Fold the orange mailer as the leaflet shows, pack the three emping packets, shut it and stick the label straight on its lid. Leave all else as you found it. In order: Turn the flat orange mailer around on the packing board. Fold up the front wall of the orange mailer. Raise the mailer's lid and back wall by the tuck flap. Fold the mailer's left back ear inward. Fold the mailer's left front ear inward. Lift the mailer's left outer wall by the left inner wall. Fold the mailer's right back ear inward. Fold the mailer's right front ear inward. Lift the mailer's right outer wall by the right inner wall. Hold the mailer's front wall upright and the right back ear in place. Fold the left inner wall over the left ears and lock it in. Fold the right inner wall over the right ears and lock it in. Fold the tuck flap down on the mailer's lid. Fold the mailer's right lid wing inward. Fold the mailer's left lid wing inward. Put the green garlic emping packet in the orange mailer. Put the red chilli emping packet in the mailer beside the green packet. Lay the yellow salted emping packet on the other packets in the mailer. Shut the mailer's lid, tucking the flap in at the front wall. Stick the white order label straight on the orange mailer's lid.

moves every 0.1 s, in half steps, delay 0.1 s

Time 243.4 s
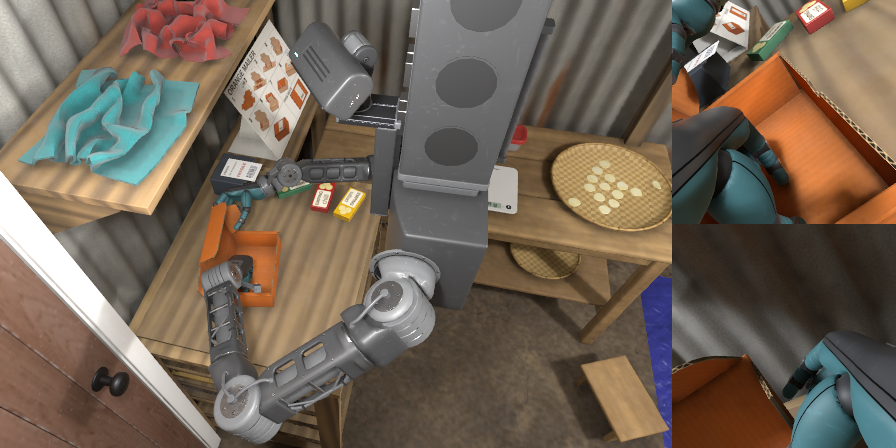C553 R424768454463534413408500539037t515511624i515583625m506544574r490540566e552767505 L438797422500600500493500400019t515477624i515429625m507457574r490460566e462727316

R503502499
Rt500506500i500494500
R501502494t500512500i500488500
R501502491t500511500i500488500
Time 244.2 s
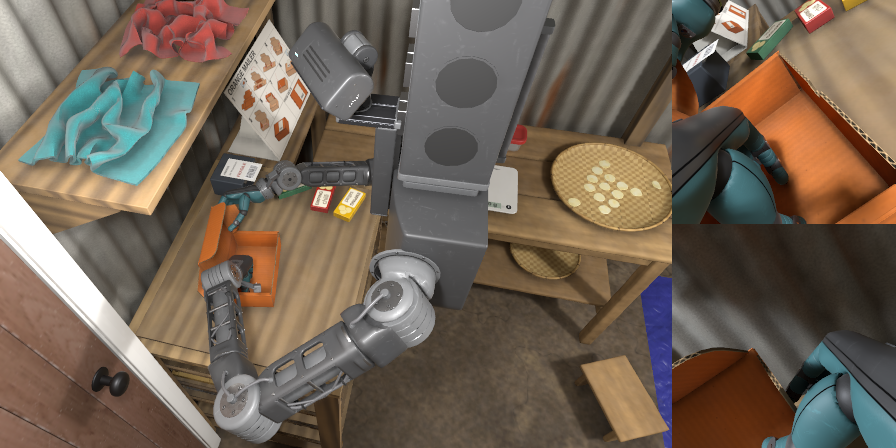C553 R424769452463534413408499539013t515527625i515566625m506544574r490540566e551768503 L438797422500600500493499400019t515477625i515429625m507457574r490460566e462726317

R502502489t500504498i500494498m500500499r500500499 Li500498501
R500504488t501512497i502489496m500500497r500500497
R500504488t501515496i502486495m500500497 Lt501498500
R498504487m500500497r500500497
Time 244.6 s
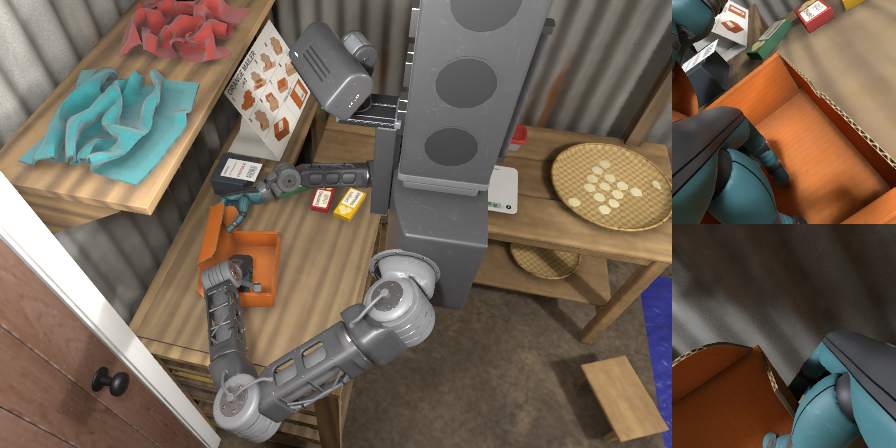C553 R423769451463534414408499539008t516530623i516562624m506545571r490540564e551769502 L438797423500600500493500400019t515478625i515430626m507457574r490460566e462726317

R499504486t500508498i502488496m500500497r500500497
R500506484t499505499i502487496m500500497 Lt501498499
R502506485t499503500m500500497r500500497
R502506485m500500497
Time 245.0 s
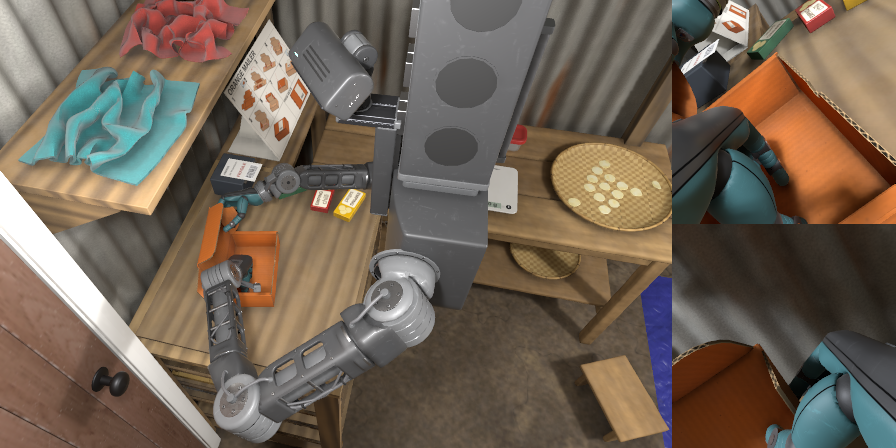C553 R422769450462534414408499540005t517534622i516561624m506547568r490540560e551769501 L438797423500600500493500400020t516479624i515430625m507457574r490460566e462727316

Rr500501497 Li501496501
Li501495500
Lt500496500
Rt499505499m500499499r500501499
Rt499504499i501490497 Li500496501
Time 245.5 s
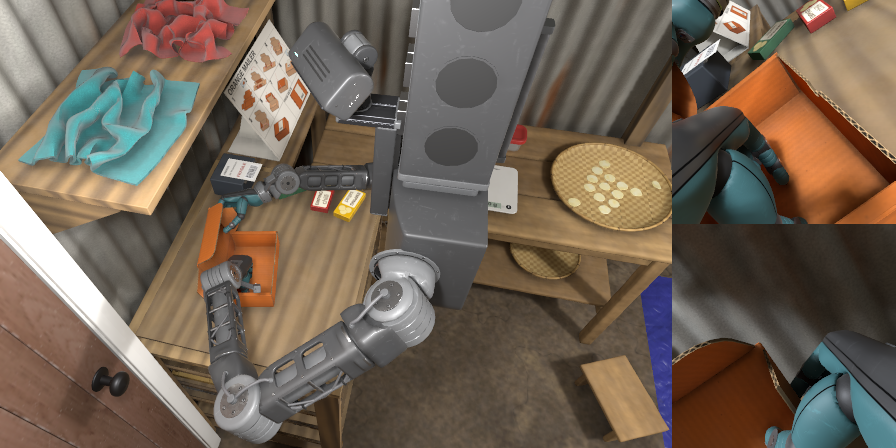C553 R422769449462534414408499540006t516533622i516561624m506548566r490541557e550770500 L438797422500600500493500400021t516478624i516429625m507457574r490460566e462727316

R503506490498498499500t500501500i501497499
R507504492t500499500i500501500m500500501r500499501
R510504499t500497500i500503500
R513502505t500496500i500504500m500500501 Li499496501
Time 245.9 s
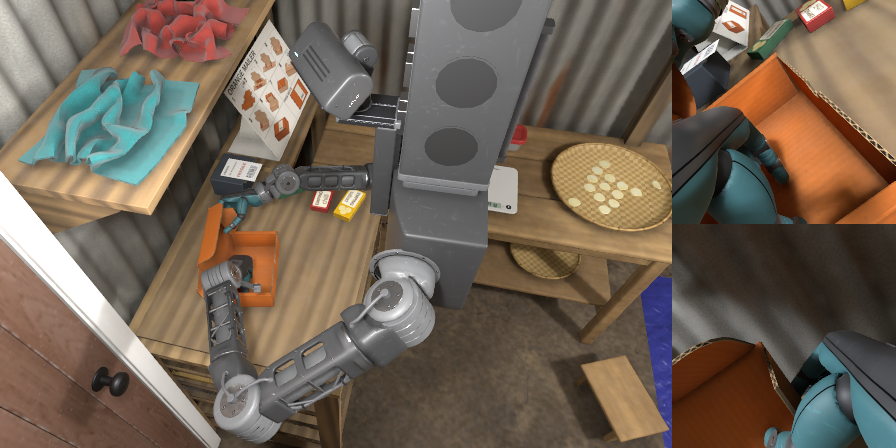C553 R423769449463534414408500540009t517531622i516564624m506548565r490541557e551770501 L438797422500600500493500400020t515478624i515428625m507457574r490460566e462727316

R513500513500496500500t499481502i500518501m500500502r500499504
R515496518500496500500t498478502i499518501m500498505r500499506
R512494523500494500500t499485501m500496507 Li500497500
R510498527500490500500t500495500i500504500r500500504
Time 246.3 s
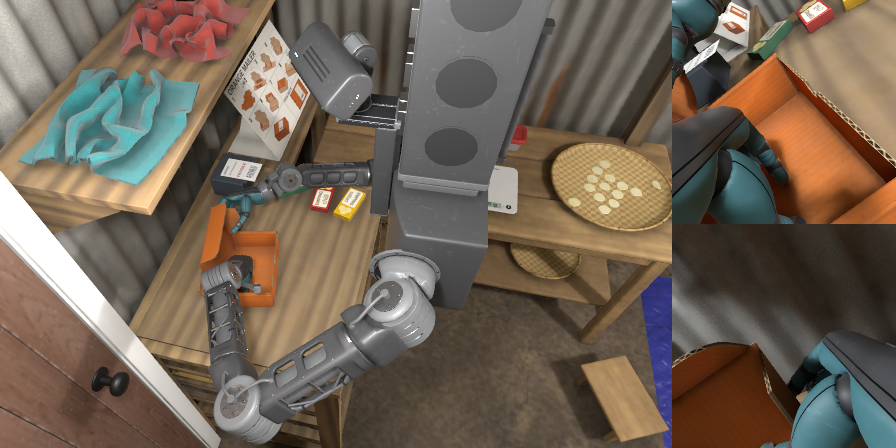C553 R425769452465534413407500537036t515512624i515581625m506546569r490540562e553767506 L438797422500600500493500400020t515477624i515428625m507457574r490460566e462727316

R504498528500486500500e485464564
R500500531500482500500m500500501r500500502e479460567 Li500498501
R493500531500480500500m500500501e471464553
R489500533500478500500
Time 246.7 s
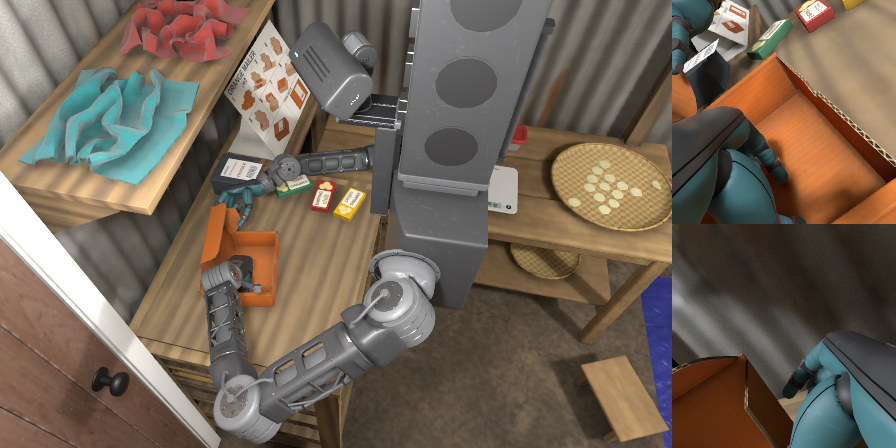C553 R426768458474534410404499527038t516510624i515583625m506544574r490540566e548760518 L438797422500600500493500400020t515477624i515428625m507457574r490460566e462727316

R488500544500478500500
R488500556500480500500t499501500 Li500498501
R493500540
R500500516498496499500
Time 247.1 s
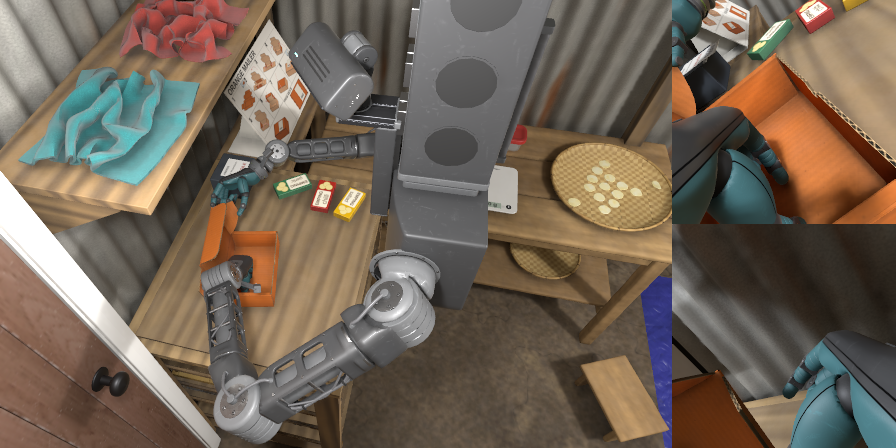C553 R424769466487534407401500514038t516510624i515583625m506544574r490540566e544758520 L438797422500600500493500400020t515478624i515429626m507457574r490460566e462727316

Lt501497500
Li500497500
hold
R499504502500498500500
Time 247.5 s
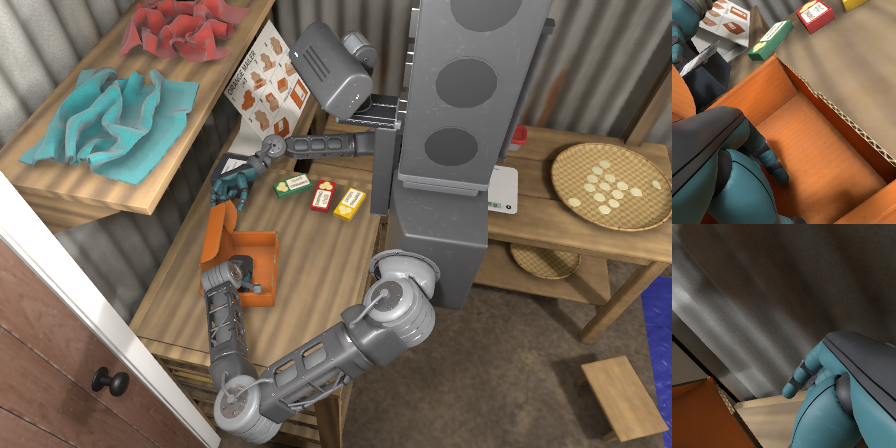C553 R423768468489534407401500512038t515510624i515583625m506544574r490540566e543757520 L438797422500600500493500400020t515478624i515429625m507457574r490460566e462727316

R488504509501488498500t500501501
R474506517503478499500
R460506513502474501500
R455508501499476502500
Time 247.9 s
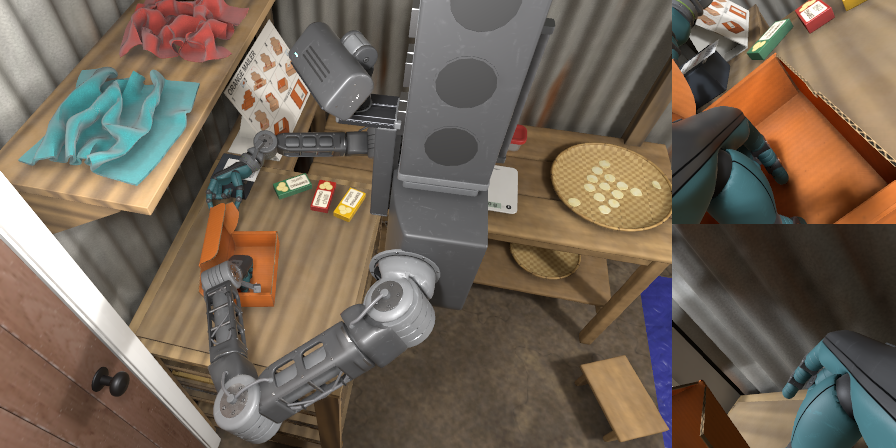C553 R418770470501535406400500499037t515511625i515583625m506544574r490540566e532757518 L438797422500600500493500400020t515478624i515429625m507457574r490460566e462727316

R469504498500486500500
hold
R503504502501500498500t500499499
R504502500500500500500
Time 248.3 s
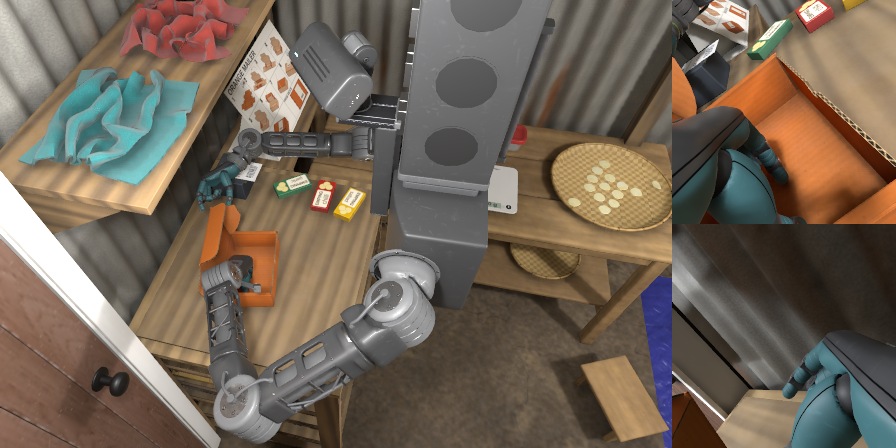C553 R414770470507534406400500492037t515511625i515583625m506544574r490540566e525756516 L438797422500600500493500400020t515477624i515428625m507457574r490460566e462727316

Lt501497501
R507500497500502500500 Li500498501
R530498481500512500500
R556496464501524498500 Lt501498500i500499500
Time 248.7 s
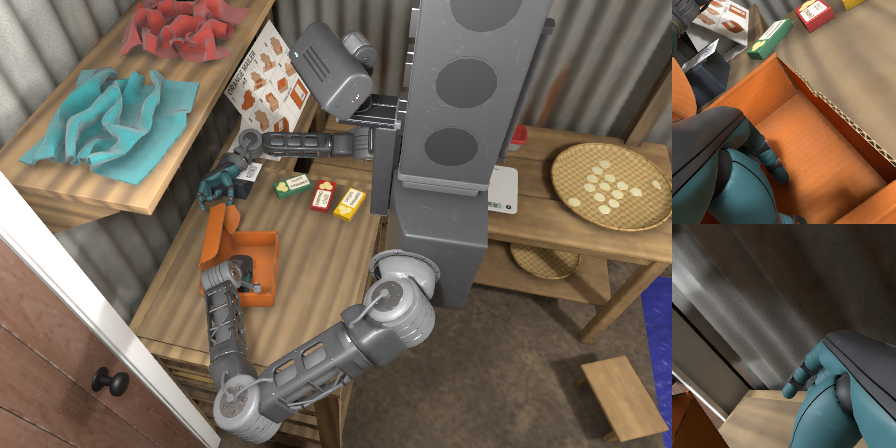C553 R416769468504534406400500496038t515510624i515583625m506544574r490540566e529757517 L438797422500600500493500400020t515477625i515428626m507457574r490460566e462726316

R570504453501534498500
R560508454500538500500
R533504457498532499500
R503494460498526499500
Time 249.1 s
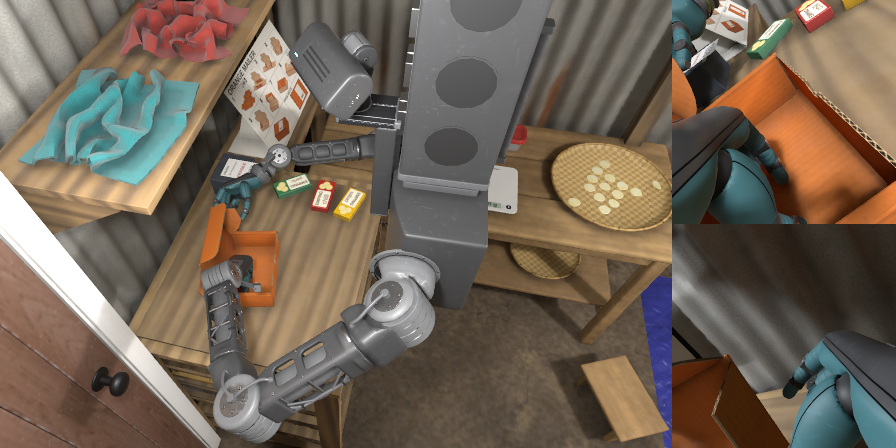C553 R427770459481535408402500520038t515510624i515583625m506544574r490540566e548758520 L438797422500600499493499400020t515477625i515428625m507457574r490460566e461726317

R484490465499526502500
R482496471499526502500t501501501
R489500484500518500500 Lt502498499
hold
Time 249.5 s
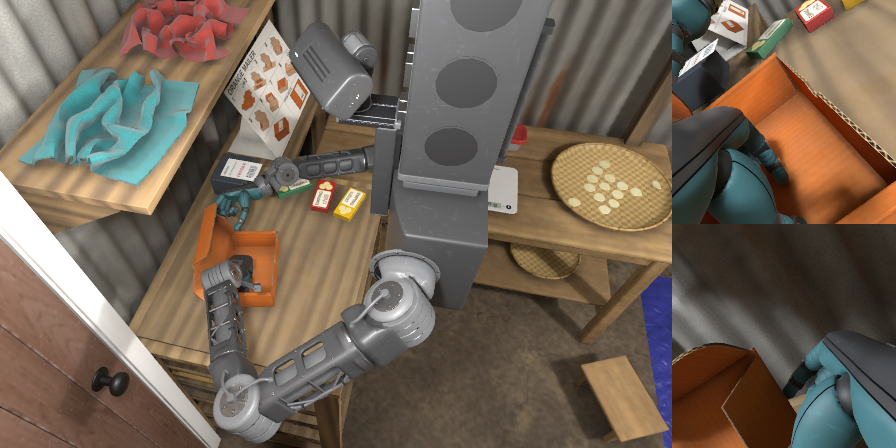C553 R423768453466534412407499536040t514509625i515583625m506544574r490540566e549764512 L438797422500600499493499400020t515477625i515428625m507457574r490460566e462726317

Rt502503500 Li500500501
Lt502498500
Rt502504500
hold
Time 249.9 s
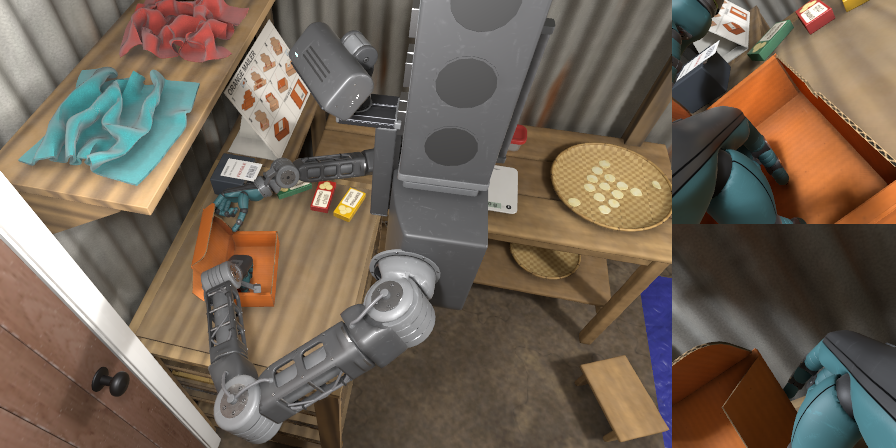C553 R423768453465534413407499537039t515510625i515583625m506544574r490540566e549764511 L438797423500600501493501400021t515479624i515429626m507457574r490460566e462727316

R501502498t501499500i500488500 Lt502497500
R501502494
R502502489t500499500i500488500
R503502488t500503500i500499500 Lt502496500i500498500
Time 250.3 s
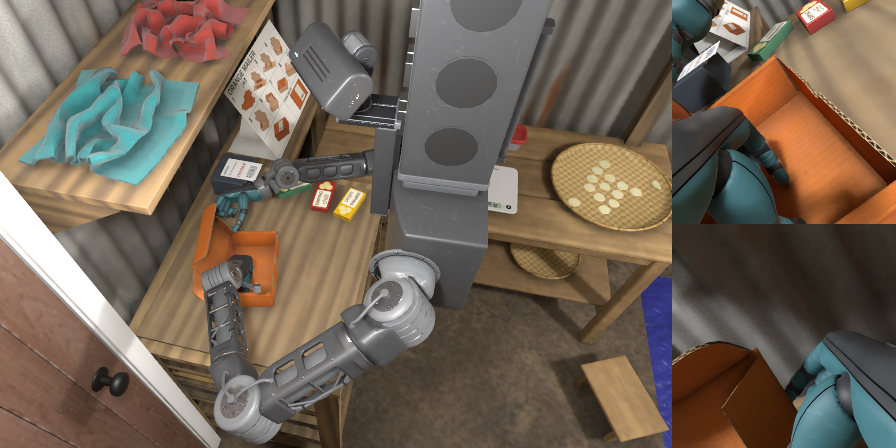C553 R423769452466534413407499537035t514508625i515572626m506544574r490540566e549765511 L438797423500600501493501400021t515479624i515430626m507457574r490460566e462727316

R502502489t501512500i500496499m500500498r500501498
R501504491t502516499i502489497m500500497r500500497
R499504490t502517498i502486496m500500497r500500497 Li500498500
R499504490t502517497i502484496m500500497r500500497
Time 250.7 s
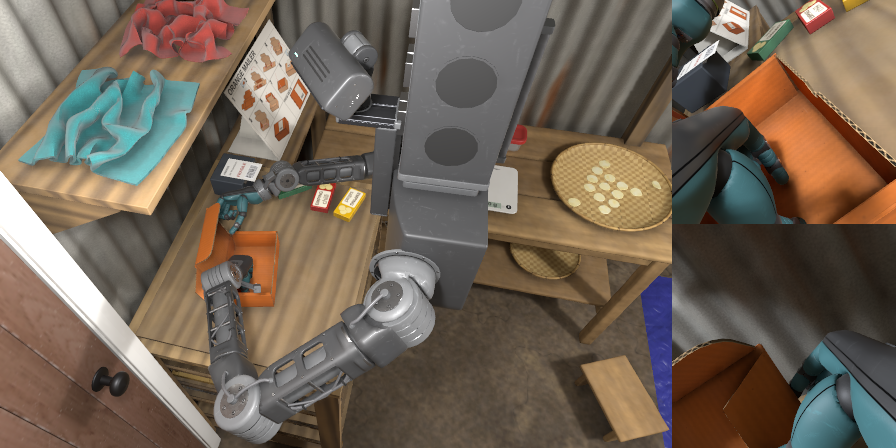C553 R422769450466534413407499537018t515521624i517564623m506544571r490540563e548766509 L438797422500600500493500400020t515478624i515429625m507457574r490460566e462727316

R501502491t501513497i501487497m500500497r500500497
R501502491t500505499i500495500m500500497r500500497
R501504491t499498501i499500502m500500497r500501497 Lt502496501
R500504493t500498501i500500501m500500497r500501497
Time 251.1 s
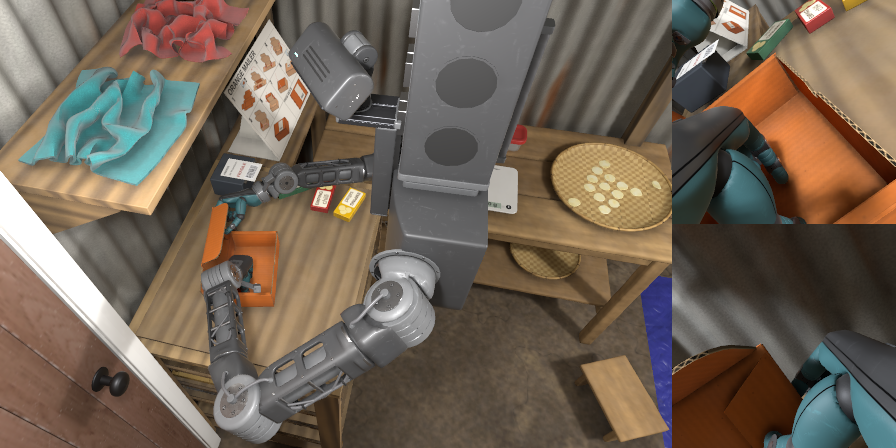C553 R422769448466534413407500537006t515529622i517557623m507544567r490541559e548766507 L438797422500600500493500400020t515478624i515428625m507457574r490460566e462727316

R499504495t500500501i500497500m500500497
R500504496t500503500m500501498r500501499
R501504494 Li499500501
Rt500504500i500497500m500500501r500501501 Lt501497500
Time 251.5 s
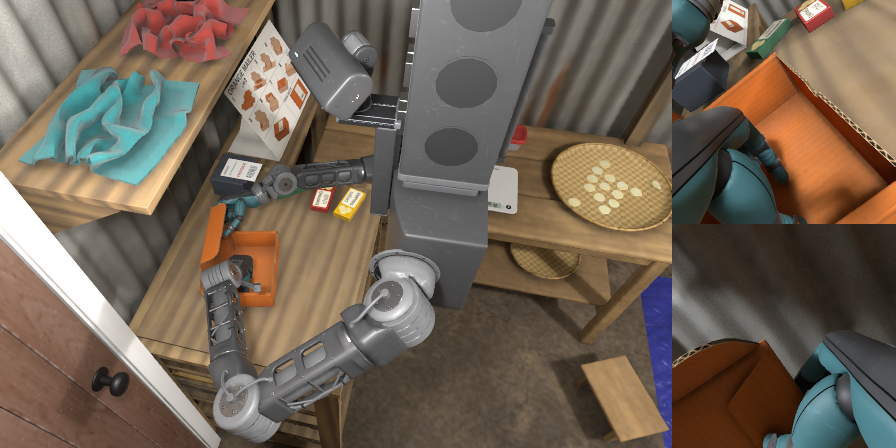C553 R421769447465534413407499537006t516529623i516555624m507545564r490542557e547767506 L438797422500600499493499400020t515477625i515428625m507457574r490460566e461726317

Rt500505499i501495499r500500501
Rt500506499i501493499 Lt502497499
Rt500507499i501492498m500500499r500500499 Li500498500
Rt500504500i501495499
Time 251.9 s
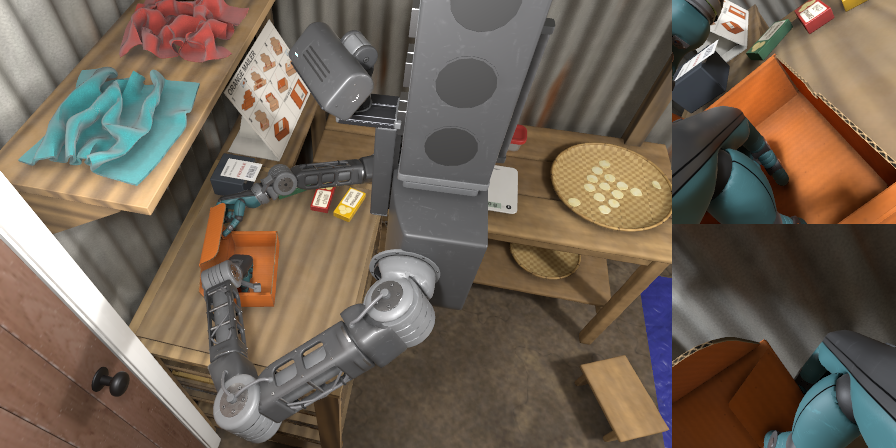C553 R421769447465534413407499537002t516532623i517553624m507544564r490542558e547767506 L438797423500600500493500400020t515478625i515430626m507457574r490460566e462727316

Rt500501500i501497499 Li500498500
Rt499500500i500499500m500500502r500500501 Lt502496500
R505502496t500500499i500499500m500500501r500500501 Li500498500
R504502498t500500499i499500500m500499500r500499500
R508500502t500498500i500501499m500500499r500500499 Lt502496500
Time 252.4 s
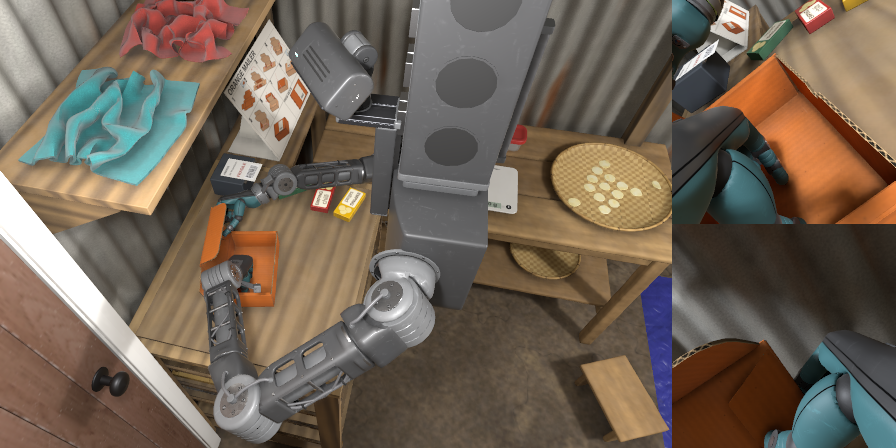C553 R421769447465534413407500537004t515531623i517554625m507545564r490542558e547767507 L438797422500600500493500400020t515478624i515429625m507457574r490460566e462727316

R512498507t500496500i499504499
R515498514500498500500t500487501i499518500m500500502r500500503
R515498518500496500500t500474500i499530499m500497504r500499505
R513498522500494500500t501474500i500527500m500499507r500499506
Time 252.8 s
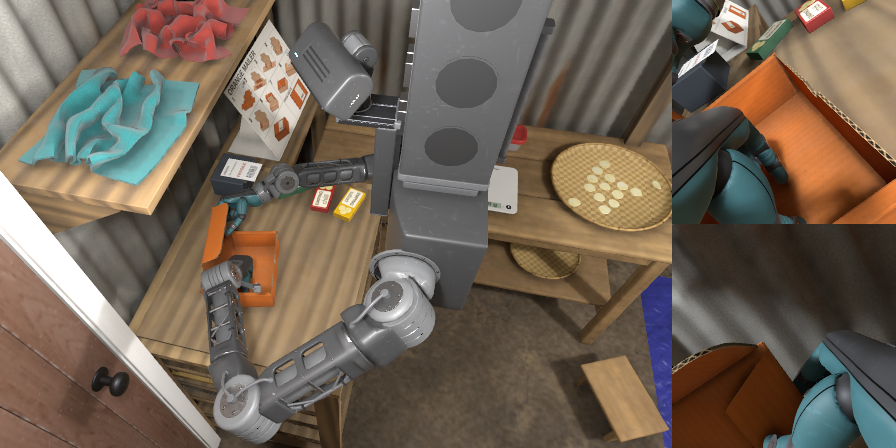C553 R423769449466534412407499536019t515522624i515567625m507544565r490542559e549765510 L438797422500600500493500400020t515477624i515428625m507457574r490460566e462727316

R509498524498492499500t500479498i500511500m499500506r500499505
R505498526500488500500t500494500i500500501m499501506e486460559
R500498531500484500500t500505501i500497501r500500502e478450564 Li500500501
R495500532500480500500t500512501m500500502r500500501e472456551
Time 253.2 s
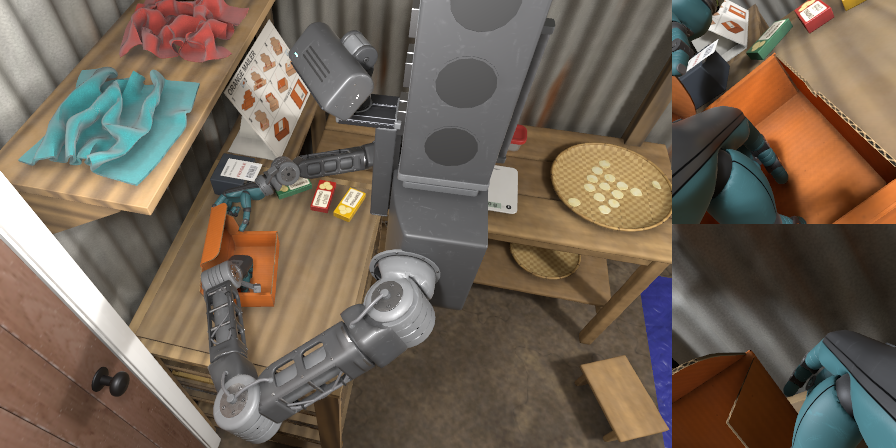C553 R425768453472534410405500530051t515498623i515585625m506543572r490540565e548760518 L438797422500600500493500400020t515477624i515428625m507457574r490460566e462727316

R489500531500478500500t500511500e469474525
R485502540500478500500t500509500
R483500555500480500500t499507500 Li500499500
R490500545500486500500t499506500
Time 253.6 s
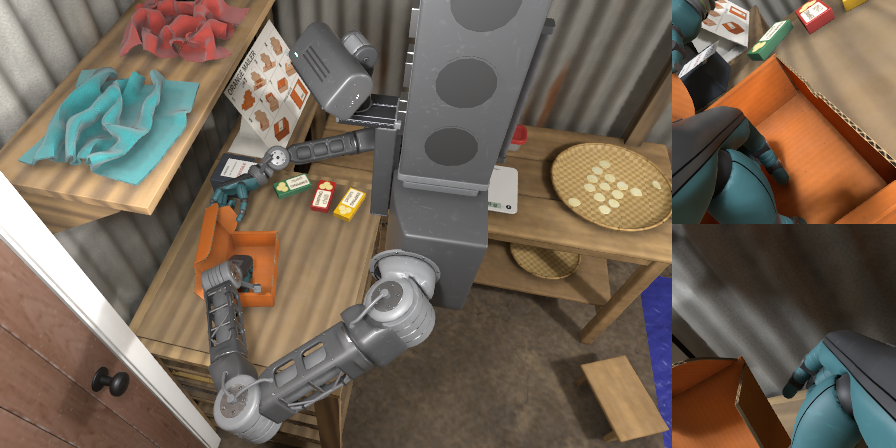C553 R423769462487534407401500514038t515510624i515583626m506543574r490540566e541754524 L438797422500600500493500400020t515478624i515429626m507457574r490460566e462727316

R497498521
hold
Rt500501500
hold
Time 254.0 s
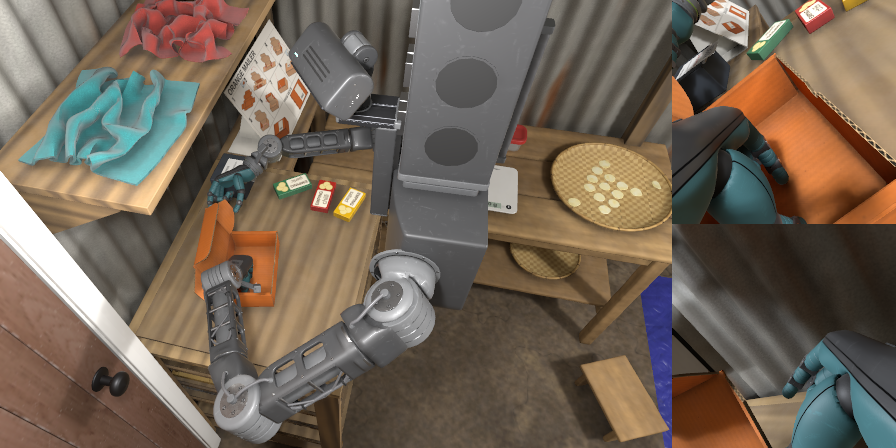C553 R422768466491534406400500509035t515513624i515583626m506543574r490540566e540754524 L438797422500600500493500400020t515478624i515429625m507457574r490460566e462727316

Ri500498500
R505504503499492497500t501499500i500488500
R508504507499482495500
R508502510497476493500t500499500i500488500
R510502511497474493500t500509500i500494499
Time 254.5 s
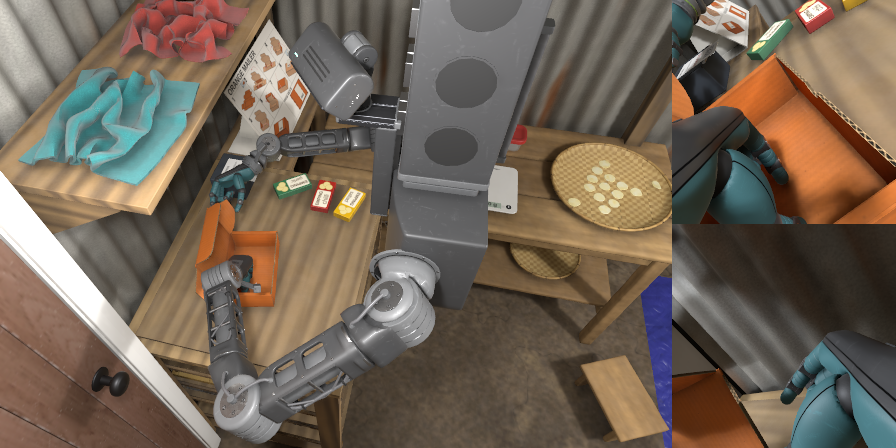C553 R423769467499534406400502501030t515513624i515573626m506543574r490540566e536753524 L438797422500600500493500400020t515478624i515429625m507457574r490460566e462727316

R505504508499472495500t501526496i502481495m500500498r500500498
R495504504500472493500t500501500i500501500m500500499r500500499
R488504497500474493500t500502501i499502501m500500501r500500501 Li499500500
R485504491499474495500t500499502 Li500501500
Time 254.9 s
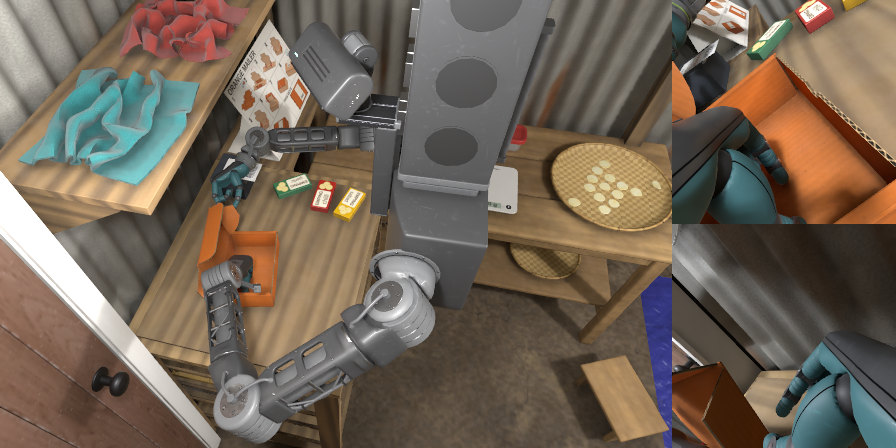C553 R423769469520532407402507482014t515524624i516564624m506543573r490540564e526752521 L438797422500600500493500400020t515478624i515429625m507457574r490460566e462727316

R486506485497474493500t500504500
R487504483498474492500t500510498i501491498m500500499
R488498481500474493500t500502500i499500500m500501500
R486488480499474495500i500502500
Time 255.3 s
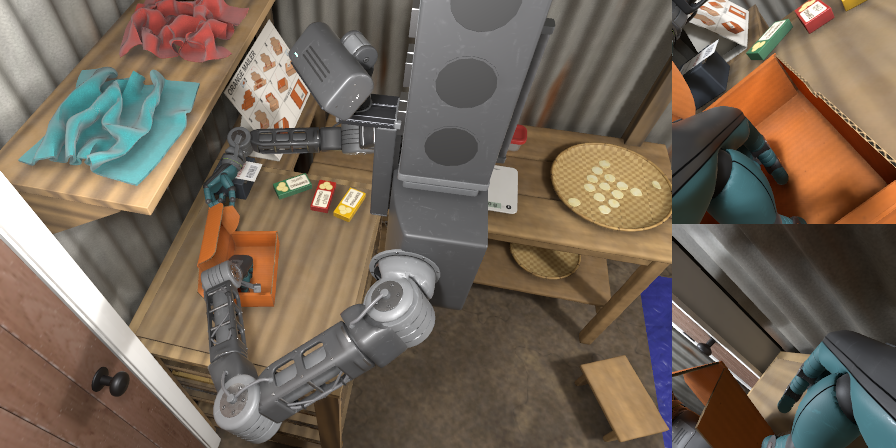C553 R421770465539529412408511463008t515530624i516562624m506543574r490540566e512748515 L438797422500600500493500400020t515478624i515429625m507457574r490460566e462727316

R490488485499482497500m500500501
R497494493501492498500
R502502501501498498500
hold
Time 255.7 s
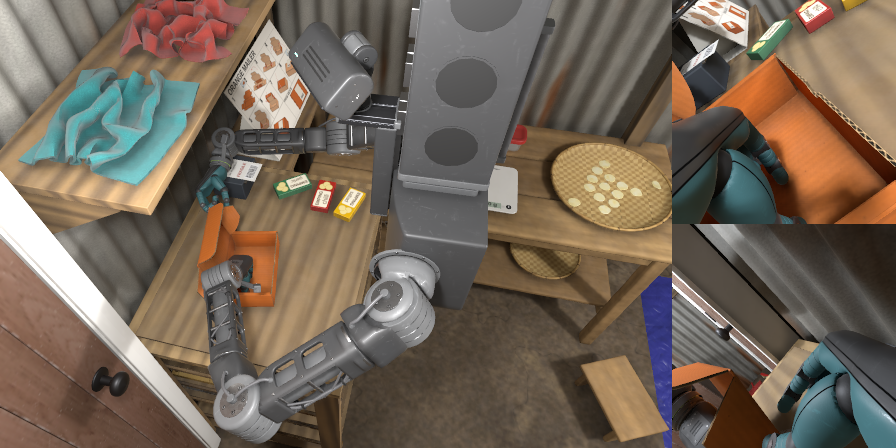C553 R419768463548528417413513453012t515528625i516566625m506544575r490540566e506746513 L438797422500600500493500400020t515478624i515429625m507457574r490460566e462727316

hold
R510500483
R516498470
R516500470500506500500
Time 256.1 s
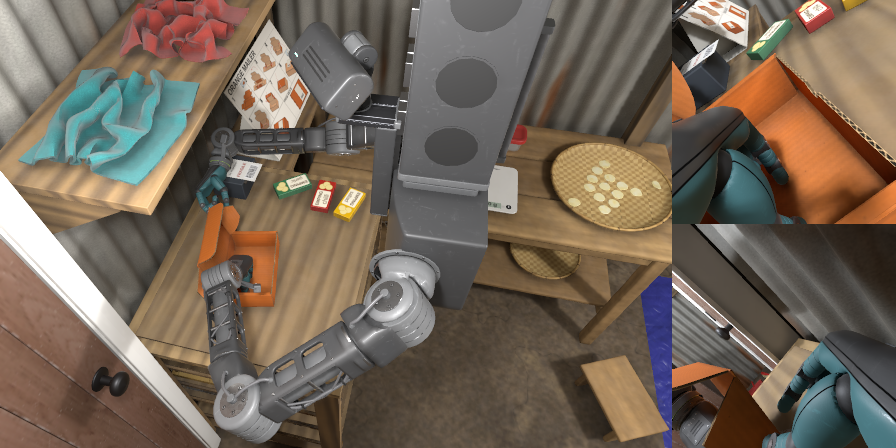C553 R420767461549527417413513453012t515528625i516566625m506544575r490540566e508747513 L438797422500600500493500400020t515478624i515429625m507457574r490460566e462727316

R510500480503514499500
R511502486505534499500e564518533
R513500487508552498500
R519502488510564499500
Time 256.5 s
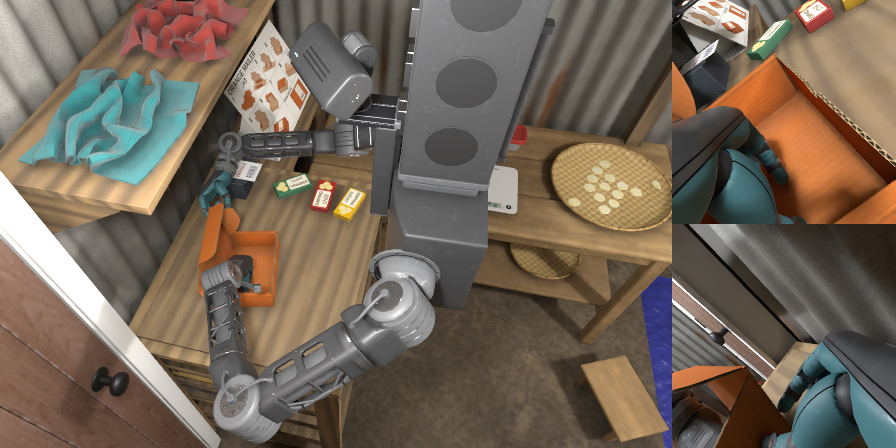C553 R421767457534530411406514469012t515528625i516566625m506544575r490540566e520751519 L438797422500600500493500400020t515478624i515429625m507457574r490460566e462726316

R519500488510570499500
R518500490509562501500
R513498489506550501500t499499500
R509500489504542500500
